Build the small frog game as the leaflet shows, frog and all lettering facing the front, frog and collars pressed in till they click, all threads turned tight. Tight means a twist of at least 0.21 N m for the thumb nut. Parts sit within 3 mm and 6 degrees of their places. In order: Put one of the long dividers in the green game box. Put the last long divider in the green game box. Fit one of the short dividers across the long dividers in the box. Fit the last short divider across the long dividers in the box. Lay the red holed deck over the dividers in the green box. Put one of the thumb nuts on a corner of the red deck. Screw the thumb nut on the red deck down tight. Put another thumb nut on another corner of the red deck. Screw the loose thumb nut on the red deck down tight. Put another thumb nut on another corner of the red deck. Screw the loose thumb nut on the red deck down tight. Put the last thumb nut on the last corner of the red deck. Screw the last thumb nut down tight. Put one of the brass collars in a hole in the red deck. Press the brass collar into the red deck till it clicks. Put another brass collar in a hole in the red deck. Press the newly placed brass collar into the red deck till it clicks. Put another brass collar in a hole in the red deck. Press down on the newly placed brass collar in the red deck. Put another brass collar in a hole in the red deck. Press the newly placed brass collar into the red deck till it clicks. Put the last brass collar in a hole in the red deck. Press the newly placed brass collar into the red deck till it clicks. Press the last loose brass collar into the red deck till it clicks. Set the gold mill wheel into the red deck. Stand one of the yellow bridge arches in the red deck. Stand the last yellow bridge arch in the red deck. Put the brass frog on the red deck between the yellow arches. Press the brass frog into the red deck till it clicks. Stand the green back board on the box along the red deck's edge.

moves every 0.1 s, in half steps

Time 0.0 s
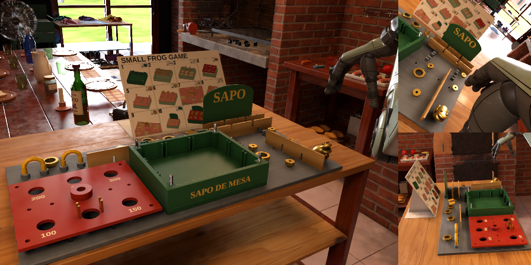C524 R604570480500600500446500584115t519487648i527625649m505626650r484626645e595566396

hold
B504500496
B514500485
B527499470
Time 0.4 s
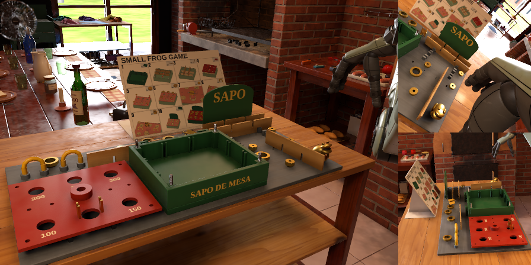C524 R608570482500600500449500586115t519487648i527625649m505626650r484626645e595566398

R499504506 B537499458
B545498451
B549498447
B547498449
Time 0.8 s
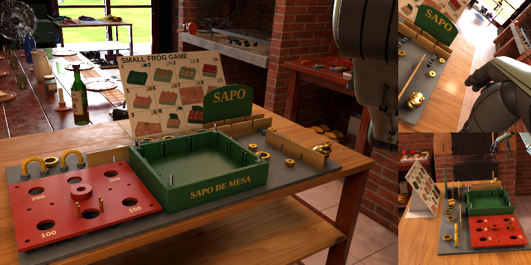C524 R625571493500600500462500593115t519487648i527625649m505626650r484626645e600566410

R502500498 B541498454
R502498496 B533499464
B521499478
B508500491
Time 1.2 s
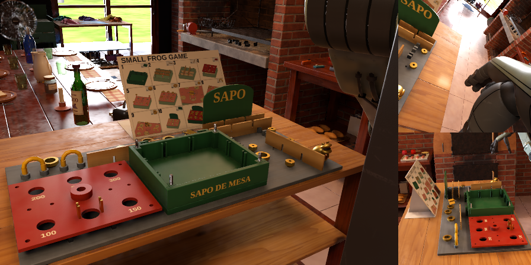C524 R637571498500600500472500596115t519487648i527625649m505626650r484626645e604565418

R497496496
hold
hold
hold
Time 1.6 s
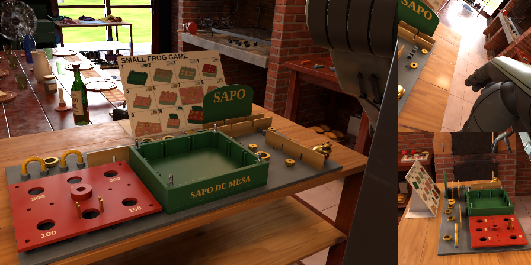C524 R636570497500600500472500596115t519487648i527625649m505626650r484626645e604566419

hold
hold
hold
hold
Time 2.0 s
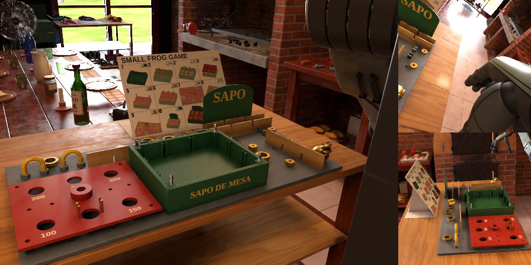C524 R636570497500600500471500596115t519487648i527625649m505626650r484626645e604566419

Ri501500500r500497500
Ri502500500m501500500r500471500
Ri503500500m502500500r501436480
Rm503500500r502433450
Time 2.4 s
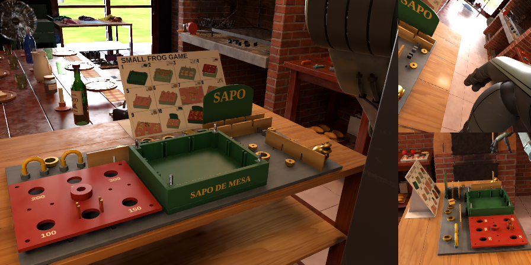C524 R636571497500600500471500596115t519487648i530625649m507626650r484574635e604566419

Rr503458443
Rr502487461
hold
Rr500499493
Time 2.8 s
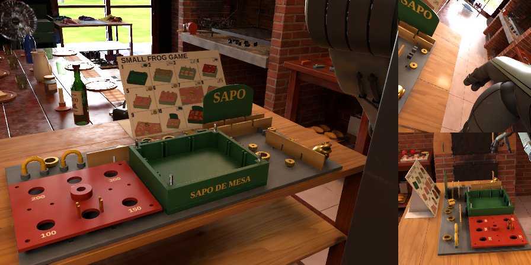C524 R636570497500600500472500596115t519487647i530625649m508626650r487548584e604566419

R496502501t500502501i500496501m500498500r500500496
R479506509502498500500t500505501i500492501m500494500r500501497
R457514519504496502500t500508501i500490500m500491500
R434522530508496503500t500511501i500490500m500490500
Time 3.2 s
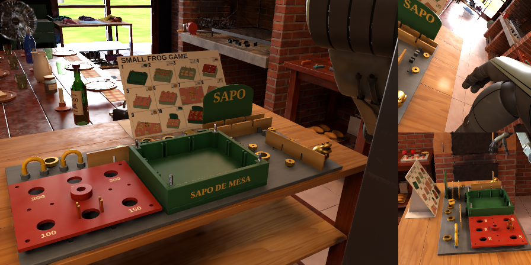C524 R630573500499600502470498595105t519493648i530614650m508618650r487549580e602568419

R419524538510494503500t500510501i500490500m500490500
R412526539510494503500i500490500m500490500
R414528539509494505500t500504498i500490500m500489500
R414528539509494505500t500503498i500490500m500489500
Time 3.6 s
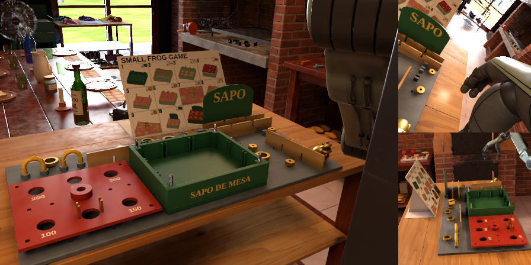C524 R610579509496600509466490593081t520503649i530602650m508604650r487549580e591575420

R414528539509494505500t500506499i500489500m500489500
R412528539509494505500t500508500i500489500m500490500
R412528539510494503500t500510500i500489500m500490500
R414528539510492503500t500511500i500489500m500489500
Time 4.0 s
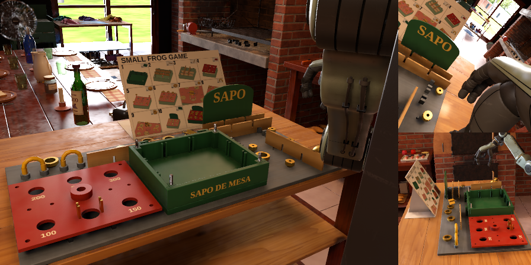C524 R591585518492599515462483591057t520513649i530587650m508591650r487549580e581580420

R414528539511492505500t500511500i500489500m500489500
R414528539511494505500t500511500i500489500m500489500
R414528539510494503500t500511500i500494500m500489500
R414530539510494503500t500511500i500495500m500495500
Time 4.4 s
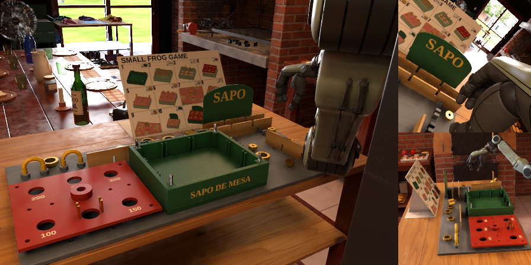C524 R574590527489597521458476588033t520525649i530576650m508578650r487549580e571584420

R414528539511494505500t500511500m500495500
R414528539511494505500t500504500m500499500
R415528537511494505500t501510498i500494498m500493498r500500498
R415530537511494505500t500501500i501500500m500499500r500499500
